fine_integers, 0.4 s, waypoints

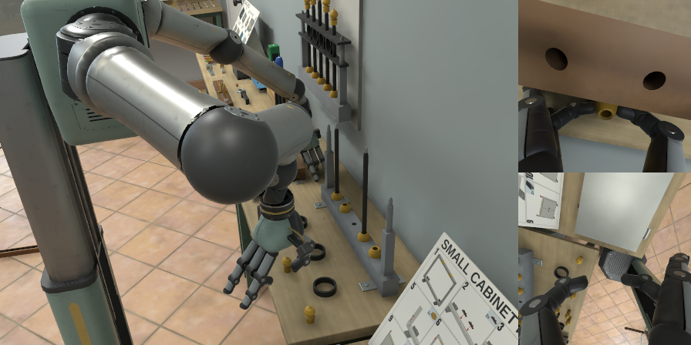R 316 -296 998, 0 0 -100, -93 -37 0, 44, tips 0 -32 129, 23 96 135, 0 30 131, -23 102 129. L 600 478 783, 15 -4 -99, -12 99 -6, 24, tips 0 24 128, 23 -93 137, 0 -18 130, -23 -85 142. Base. Camera 178 -1009 1618, 14 87 -48, 98 -20 -8
31559,-29632,99845,-26003,17597,62,4365,0,-3182,12904,2303,9626,13461,0,2953,13091,-2303,10220,12933,59997,47839,78347,-1871,29879,-813,2430,0,2384,12809,2303,-9313,13715,0,-1816,13011,-2303,-8450,14235,0,0,0

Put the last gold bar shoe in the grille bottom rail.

31567,-29494,99903,-26005,17595,57,4405,0,-3198,12949,2303,10027,13072,0,3012,13066,-2303,10180,12986,58435,44709,83340,-1877,29884,-628,972,0,1758,12600,2303,-8936,13984,0,-808,12568,-2303,-8165,14395,16,-8,-1
